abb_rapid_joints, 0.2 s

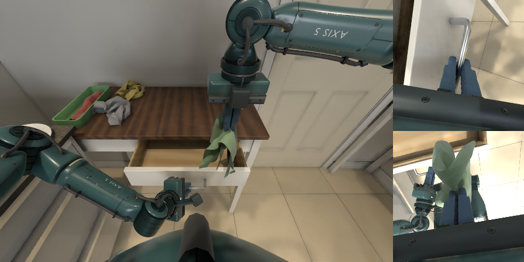R joints 110 29 -90 105 -70 95 -104, 400 -79 1044, -1 -1 -100, 0 -100 1, 2. L joints 76 28 -126 125 -1 -70 34, 385 33 771, 68 -33 -66, -70 0 -72, 10. Torso joints 349. Base. Head 0 42. Camera 113 0 1284, 74 0 -67, 0 -100 0
T_ROB_R: MoveAbsJ [110.1,29.3,-90.2,104.8,-70.1,95.2,-103.5], vmax, fine, tool0;
T_ROB_R: g_MoveTo 2.4;
T_ROB_L: MoveAbsJ [76.0,27.6,-126.0,125.0,-0.9,-69.6,33.7], vmax, fine, tool0;
T_ROB_L: g_MoveTo 9.6;
Set_torso [349.3];
Set_base [0.0,0.0,0.0];
Set_head [0.0,41.9];

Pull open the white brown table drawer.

T_ROB_R: MoveAbsJ [110.2,29.4,-90.2,104.9,-70.1,95.2,-103.5], vmax, fine, tool0;
T_ROB_R: g_MoveTo 3.2;
T_ROB_L: MoveAbsJ [75.5,27.6,-126.2,125.9,-1.3,-70.2,33.6], vmax, fine, tool0;
T_ROB_L: g_MoveTo 0.0;
